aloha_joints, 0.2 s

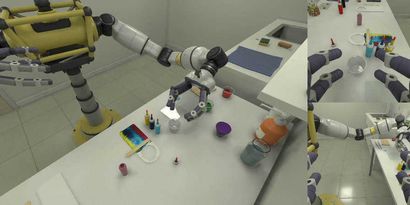R joints 52 44 -21 124 122 -73 64, 482 -113 349, -13 94 -31, 99 14 2, 202, tips 29 -117 235, 29 116 235, -29 116 235, -29 -116 235. L joints 56 38 -22 69 -82 92 -150, 878 389 118, 19 -82 -55, -97 -22 0, 84, tips 29 55 234, 29 -54 235, -29 -54 235, -29 55 235. Torso joints 482. Camera 1241 10 673, -61 37 -70, 53 85 -1
[0.983, 0.670, -0.381, 1.203, -1.427, 1.602, -2.614, 0.41, 0.029, 0.055, 0.234, 0.029, -0.054, 0.235, -0.029, -0.054, 0.235, -0.029, 0.055, 0.235, 0.908, 0.763, -0.367, 2.166, 2.125, -1.266, 1.112, 1.00, 0.029, -0.117, 0.235, 0.029, 0.116, 0.235, -0.029, 0.116, 0.235, -0.029, -0.116, 0.235, 0.482]

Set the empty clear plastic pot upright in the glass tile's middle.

[0.977, 0.646, -0.395, 1.190, -1.442, 1.577, -2.625, 0.39, 0.029, 0.054, 0.234, 0.029, -0.053, 0.235, -0.029, -0.053, 0.235, -0.029, 0.053, 0.235, 0.908, 0.763, -0.366, 2.166, 2.125, -1.266, 1.112, 1.00, 0.029, -0.117, 0.235, 0.029, 0.116, 0.235, -0.029, 0.116, 0.235, -0.029, -0.116, 0.235, 0.482]
